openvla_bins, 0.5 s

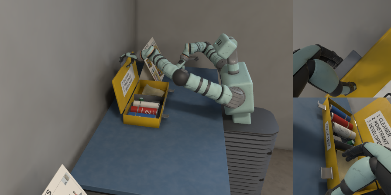R 226 -153 1904, -2 87 49, -77 29 -56, 81, tips 13 -11 103, 18 89 104, 4 89 105. L -139 -214 1721, -53 66 54, 80 59 6, 32, tips 13 -17 104, 17 -63 106, 3 -61 105. Base. Camera 946, 2 -87 -49

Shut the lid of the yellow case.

128 128 128 128 128 128 255 128 128 128 128 128 128 128 128 128 147 126 123 129 127 129 98 128 128 128 128 129 127 128 128 128 128 128 128
